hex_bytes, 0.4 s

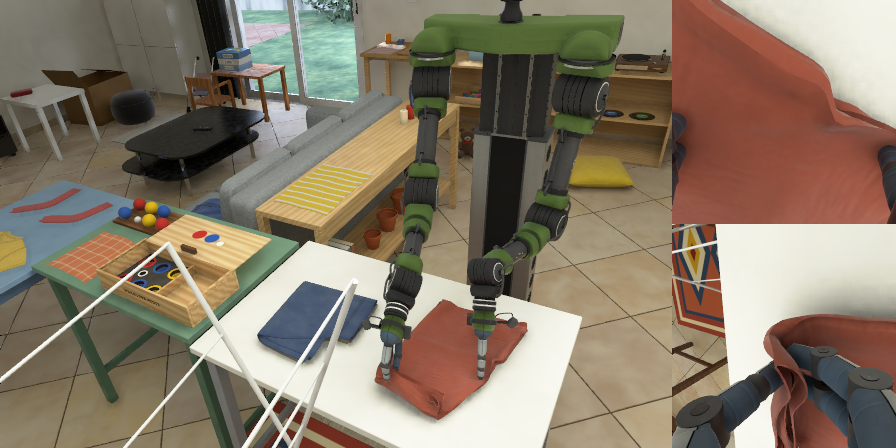R 38 1003 897, -18 88 -43, 34 47 82, 0, tips 0 -5 145, 12 10 148, -12 11 148. L 301 1054 997, 1 100 0, -25 0 -97, 126, tips 0 79 144, 12 -77 145, -12 -79 145. Base. Camera 1852, -5 52 85, 100 9 0

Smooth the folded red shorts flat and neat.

800800800800800800FFF8008008008008008008008008008017CB8068008008000008007E7814800821817800826820800800800
